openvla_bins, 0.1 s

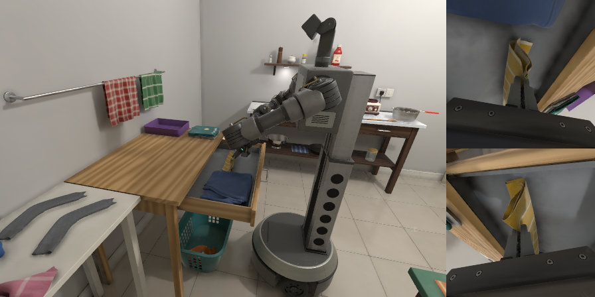R 119 -37 1541, -58 81 9, 81 58 6, 3. L 72 47 1354, -44 55 71, -81 -58 -6, 3. Base. Camera 714, 2 -91 -42

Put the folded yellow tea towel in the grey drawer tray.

133 133 129 127 129 125 0 133 133 129 129 130 125 0 128 128 128
